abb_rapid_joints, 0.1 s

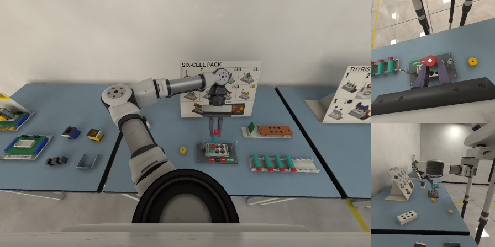R joints -40 93 91 111 45 102 106, 531 -124 957, -70 2 -71, 3 100 0, 20. Torso joints 627. Base. Head 0 53. Camera 244 0 1410, 60 0 -80, 0 -100 0
MoveAbsJ [-39.6,93.3,91.0,111.2,44.9,102.4,106.1], vmax, fine, tool0;
g_MoveTo 19.8;
Set_torso [627.3];
Set_base [0.0,0.0,0.0];
Set_head [0.0,53.1];

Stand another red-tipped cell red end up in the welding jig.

MoveAbsJ [-39.6,92.8,91.5,111.2,45.6,102.1,106.3], vmax, fine, tool0;
g_MoveTo 0.0;
Set_base [-0.2,-0.1,0.0];
Set_head [0.0,52.9];
